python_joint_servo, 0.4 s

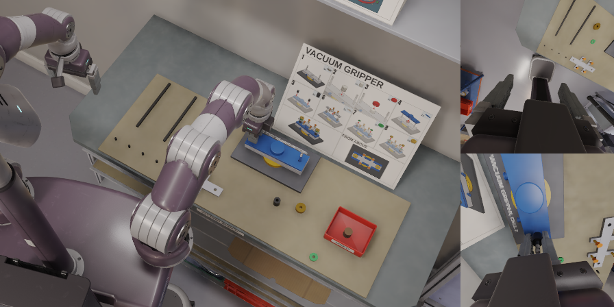R joints 14 62 27 54 0 36 91, 534 -307 80, 0 0 -100, -97 25 0, 22. L joints -8 1 28 102 0 49 7, 396 142 370, 0 0 -100, 0 -100 0, 94. Torso joints 920. Base. Camera -349 -407 1627, 46 9 -88, 25 -97 3
right.servo_j([0.242, 1.088, 0.477, 0.948, -0.008, 0.627, 1.591])
right.gripper.move(0.022)
left.servo_j([-0.134, 0.009, 0.492, 1.781, 0.005, 0.852, 0.130])
left.gripper.move(0.094)
torso.move(0.920)
base.move(0.000, 0.000, 0.000)

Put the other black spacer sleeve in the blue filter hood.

right.servo_j([0.243, 1.077, 0.478, 0.954, -0.007, 0.631, 1.589])
right.gripper.move(0.032)
left.servo_j([-0.134, 0.008, 0.493, 1.782, 0.005, 0.852, 0.130])
